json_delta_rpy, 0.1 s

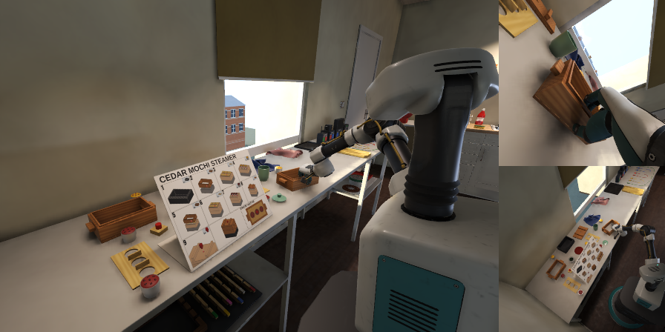R 560 -608 917, 19 -48 -85, 91 -24 34, 17, tips 15 31 125, 24 64 126, 6 62 126, -10 40 67, -22 39 60. Base. Camera 31 419 1399, 64 -69 -34, -73 -68 1

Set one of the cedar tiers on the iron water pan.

{"arm": {"grip": 0.09, "thumb": {"thumb_x": 0.0, "thumb_y": 1.5, "thumb_z": 0.0}, "index": {"index_x": 0.0, "index_y": -2.5, "index_z": 0.0}, "middle": {"middle_x": 0.0, "middle_y": 3.5, "middle_z": 0.2}}}
